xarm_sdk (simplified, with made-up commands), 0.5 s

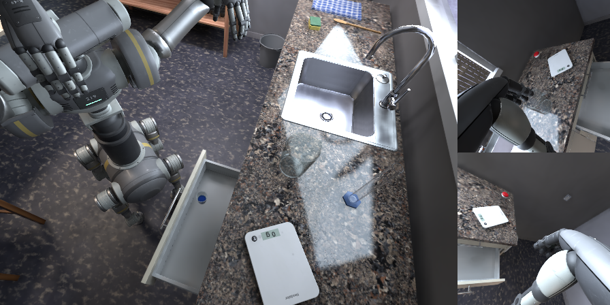R 432 -2 783, 0 0 -100, 100 0 0, 81, tips 13 -10 103, 18 89 104, 3 90 105, -11 90 102, -24 88 86. L 366 379 723, 0 0 -100, -100 0 0, 81, tips 13 10 103, 18 -89 104, 3 -89 105, -11 -90 102, -24 -88 86. Camera 852 15 1070, -40 35 -85, 58 81 6
right.set_servo_cartesian([431.7, -1.6, 782.5, -180.0, 0.0, 89.9])
right.set_gripper_position(850)
right.move_thumb(12.5, -10.3, 103.3)
right.move_index(17.8, 89.0, 104.3)
right.move_middle(3.3, 89.6, 105.3)
right.move_ring(-10.6, 89.9, 102.2)
right.move_little(-23.7, 87.8, 85.8)
left.set_servo_cartesian([366.4, 378.8, 722.5, -180.0, 0.0, -90.0])
left.set_gripper_position(850)
left.move_thumb(12.6, 10.3, 103.3)
left.move_index(17.8, -89.0, 104.3)
left.move_middle(3.4, -89.5, 105.3)
left.move_ring(-10.6, -90.1, 102.1)
left.move_little(-23.6, -87.9, 85.7)

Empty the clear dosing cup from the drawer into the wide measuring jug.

left.set_servo_cartesian([382.0, 378.8, 709.0, -180.0, -0.8, -89.5])
